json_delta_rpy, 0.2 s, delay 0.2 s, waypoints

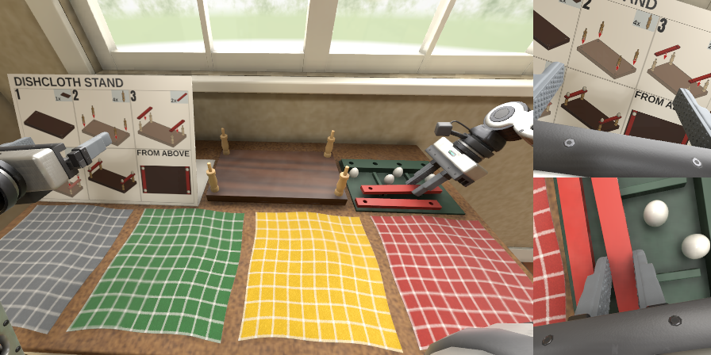R 364 -507 30, 15 48 -87, 95 -30 0, 23. L 507 202 217, 96 -17 -21, -18 -98 0, 110. Base. Head -18 42. Camera 119 -26 407, 71 -23 -67, -31 -95 0

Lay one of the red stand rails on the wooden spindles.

{"right": {"position": {"x": 0.0, "y": 0.0, "z": 7.8}, "rotation": {"roll": -0.1, "pitch": -0.2, "yaw": -0.5}, "grip": 0.00}, "left": {"position": {"x": 0.0, "y": 0.4, "z": -0.1}, "rotation": {"roll": 0.3, "pitch": 0.2, "yaw": 0.1}}, "head": {"pan": 0.5, "tilt": -0.5}}
